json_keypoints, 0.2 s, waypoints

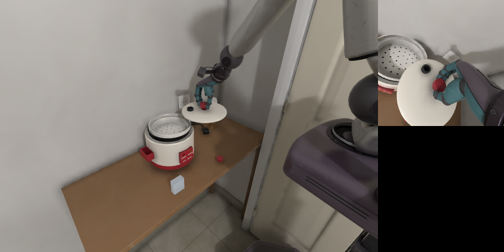R 548 103 1065, 0 0 -100, 100 5 0, 29, tips 15 24 124, 24 68 125, 6 68 125, -11 42 56, -22 42 51. Camera -24 537 1401, 72 -45 -53, -54 -84 -1
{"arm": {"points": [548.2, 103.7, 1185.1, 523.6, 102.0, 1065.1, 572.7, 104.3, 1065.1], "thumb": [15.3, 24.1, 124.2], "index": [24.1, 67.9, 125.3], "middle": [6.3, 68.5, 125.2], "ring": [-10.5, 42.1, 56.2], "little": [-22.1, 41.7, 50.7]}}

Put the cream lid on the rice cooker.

{"arm": {"points": [566.4, 170.8, 1186.2, 549.3, 169.3, 1066.2, 583.4, 173.0, 1066.2], "thumb": [18.2, 54.7, 113.2], "index": [21.6, 51.1, 120.3], "middle": [5.8, 52.5, 119.1], "ring": [-10.7, 42.4, 56.1], "little": [-21.8, 41.7, 50.5]}}
